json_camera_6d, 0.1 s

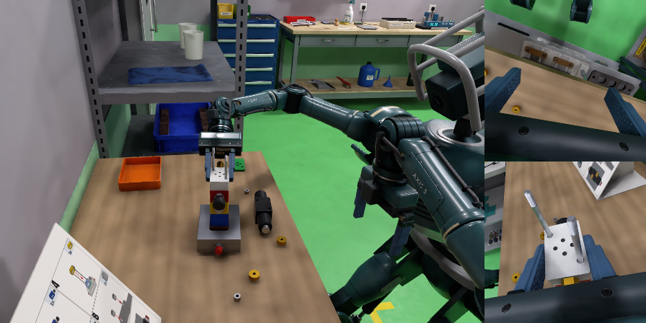R -56 36 904, 1 86 -52, -100 -1 -4, 46. L 269 137 728, -3 88 48, 30 46 -83, 110. Base. Camera 646, 3 -88 -48
{"right": {"position": [-0.056, 0.036, 0.904], "rotation": [0.043, -0.518, -0.854, -0.999, -0.012, -0.043], "gripper": 0.046}, "left": {"position": [0.269, 0.137, 0.728], "rotation": [0.953, -0.117, 0.280, 0.302, 0.464, -0.833], "gripper": 0.110}, "base": [0.000, 0.000, 0.000]}

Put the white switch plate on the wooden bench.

{"right": {"position": [-0.055, 0.033, 0.902], "rotation": [0.043, -0.518, -0.854, -0.999, -0.010, -0.044], "gripper": 0.036}, "left": {"position": [0.269, 0.137, 0.728], "rotation": [0.953, -0.117, 0.280, 0.302, 0.464, -0.833], "gripper": 0.110}, "base": [0.000, 0.000, 0.000]}
